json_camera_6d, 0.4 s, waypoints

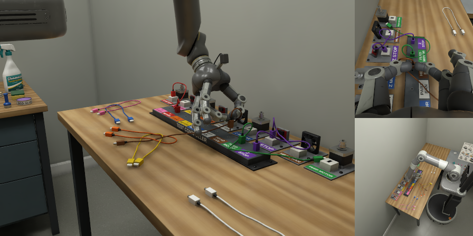R 144 1 943, 37 83 -42, -87 14 -47, 4, tips 0 -16 159, 30 94 177, 0 11 161, -30 94 177. Base. Camera 378, -1 -95 -31
{"arm": {"position": [0.144, 0.001, 0.943], "rotation": [0.328, -0.541, -0.774, -0.871, 0.145, -0.470], "gripper": 0.004, "thumb": [0.000, -0.016, 0.159], "index": [0.030, 0.094, 0.177], "middle": [0.000, 0.011, 0.161], "ring": [-0.030, 0.094, 0.177]}, "base": [0.000, 0.000, 0.000]}

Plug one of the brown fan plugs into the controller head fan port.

{"arm": {"position": [0.142, 0.006, 0.946], "rotation": [0.327, -0.544, -0.773, -0.866, 0.156, -0.476], "gripper": 0.000, "thumb": [0.000, -0.009, 0.155], "index": [0.030, 0.093, 0.177], "middle": [0.000, 0.000, 0.155], "ring": [-0.030, 0.093, 0.177]}, "base": [0.000, 0.000, 0.000]}
